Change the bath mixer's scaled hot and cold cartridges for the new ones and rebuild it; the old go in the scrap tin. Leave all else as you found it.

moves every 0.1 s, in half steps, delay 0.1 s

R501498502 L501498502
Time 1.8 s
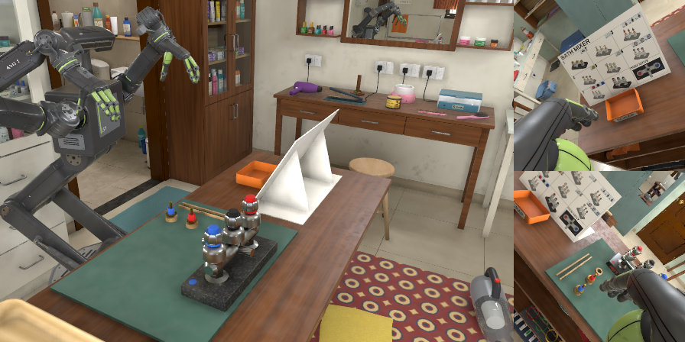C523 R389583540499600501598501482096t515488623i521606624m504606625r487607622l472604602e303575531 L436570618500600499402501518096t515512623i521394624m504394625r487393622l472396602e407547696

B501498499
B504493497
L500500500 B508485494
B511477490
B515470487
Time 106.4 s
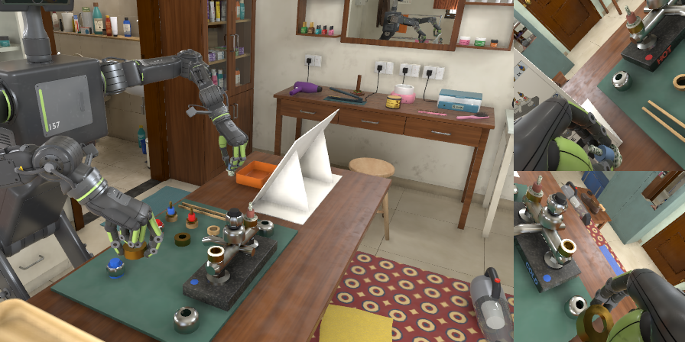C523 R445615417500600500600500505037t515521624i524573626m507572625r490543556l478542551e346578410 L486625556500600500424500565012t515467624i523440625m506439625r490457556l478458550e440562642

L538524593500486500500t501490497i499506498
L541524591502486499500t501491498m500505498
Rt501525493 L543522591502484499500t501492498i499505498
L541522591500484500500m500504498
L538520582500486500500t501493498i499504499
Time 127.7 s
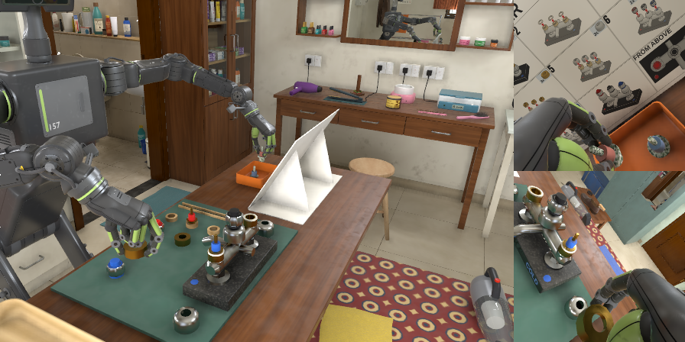C523 R445615418500600500600500505036t515521624i524573626m506572625r490543556l478542551e346579410 L512637612500600500413500549013t515468624i524440625m506441625r490457556l478458551e424567653

L493562498500496500500r500501502l501500502
L494554500499496498500t501492498
L496538499t501493498
L496518501t500494499
L497502499500500500500t500495499i499502500
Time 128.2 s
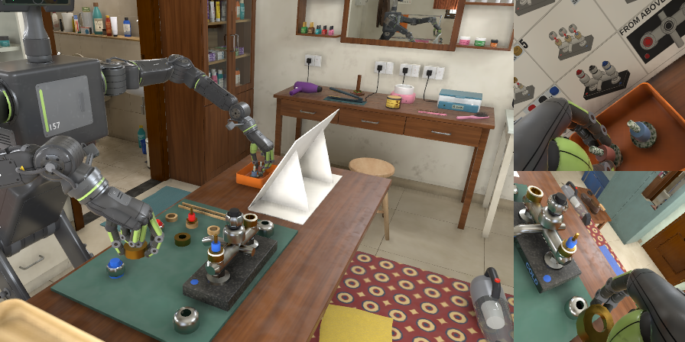C523 R445615418500600500600500505036t515521624i524573626m506572625r490543556l478542551e346579410 L511651612500600500411500546013t515468624i524440625m506441625r490458558l479459553e428568651

Lt500494498i499502499r500500501l500501501
Lt500495498m500502499
Lt500497499i500501499m500501499
L496498501t500499500i500500501m500501500r500500499l500499499
L496496501t500502500i500498500m500498500
Lt500504500i500496500m500496500
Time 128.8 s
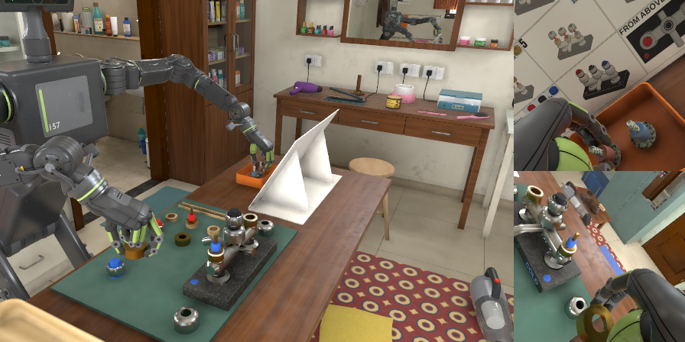C523 R445615417500600500600500505036t515521624i524573626m506572625r490543556l478542551e346579410 L511651612500600500411500546015t515469624i524439626m506440625r490458558l478459553e428568651

L497486499t500508500i500492500m500491500r500500501l501500501
L497460499t500518500i500481500m500480500r500502503l501502503
L497434497t500515500i500484500r500503504l500501502
L492420490t500510500m500489500r500503504l501502503
L483426470500504500500r500501503l500502503
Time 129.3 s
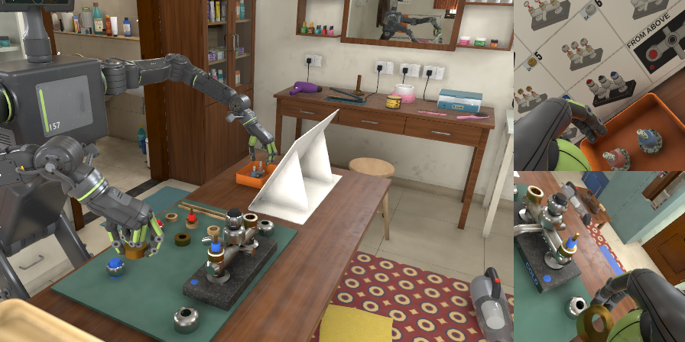C523 R445615418500600500600500505036t515521624i524573626m506572625r490543556l478542551e346579410 L511641612500600500411500546050t515486624i524421625m506421625r490460561l479460555e425567653

L469456439500510500500
L461486416500514500500r500500502l500500502
L455498406500516500500r500500502
L453500406500516500500r500499501l500500501
L453500406500516500500r500499501l500500501
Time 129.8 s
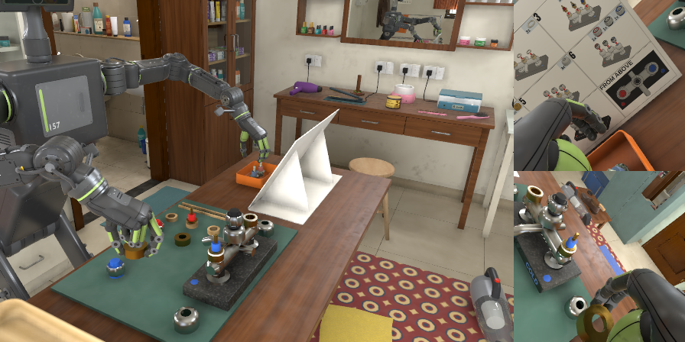C523 R445615417500600500600500505036t515521624i524573626m506572625r490543556l478542551e346579410 L502634592500600500417500555053t515487624i524419625m506420625r490461565l479461558e425567653

L454498408500516500500l500500501
L454498408500516500500r500499501
L454500408500514500500e542496470
Re502496499 L454500408498516501500e547492464
L455498410498516501500
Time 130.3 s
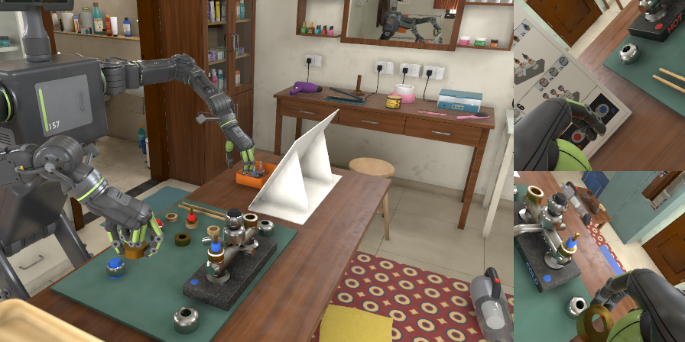C523 R445615417500600500600500505036t515521624i524573626m506572625r490543556l478542551e346578410 L490634566500600500426500567053t515487624i524419625m506420625r490460566l478461559e433567647

L453498411500516500500
L449498410500516500500
Rt501527493 L447500411500514500500
L447500413500514500500
L446500415500514500500e548500434
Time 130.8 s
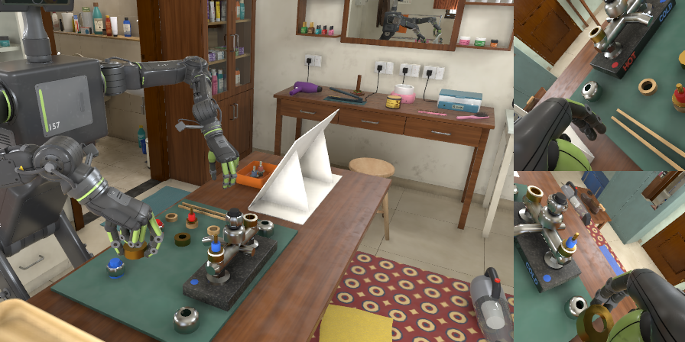C523 R445615417500600500600500505036t514521624i524573626m506572625r490543556l478542551e346578410 L477635541500600500437500577053t515487624i524419625m506420625r490460566l478461559e447566635

Rt502526493i498487497m500489497 L444500416498514501500e544500429
Rt503525493 L444498414498516501500
Rt503524494i498488498 L448498421500514500500
Rt503523494m499489497 L455500433499512498500
L469500454499510498500
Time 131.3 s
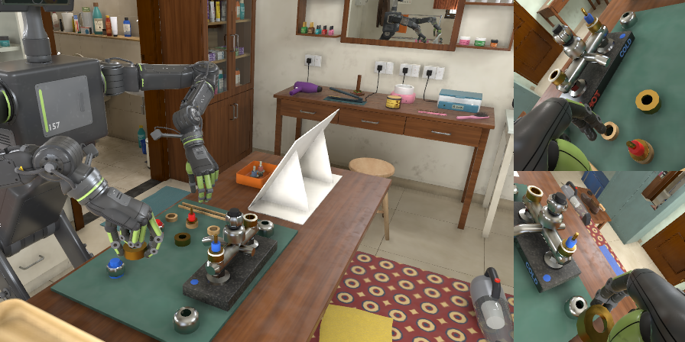C523 R445615417500600500600500505037t513521624i524573626m507572626r490543556l478542551e346578410 L463635518500600500448500585053t515487624i524419625m506420625r490460566l478461559e458568615

L484498478
hold
hold
hold
hold
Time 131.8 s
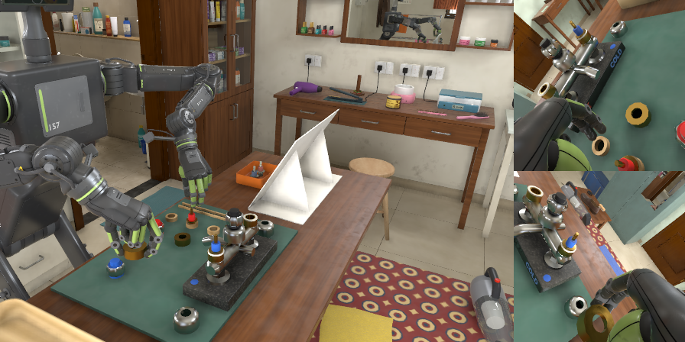C523 R445615417500600500600500505037t514521624i524573626m506572626r490543556l478542551e346578410 L460635513500600500450500587053t515487624i524419625m506420625r490460566l478461559e461569608

L499498504
L500500506
hold
L499498503
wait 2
L497526503t500490500i500510500m500509500
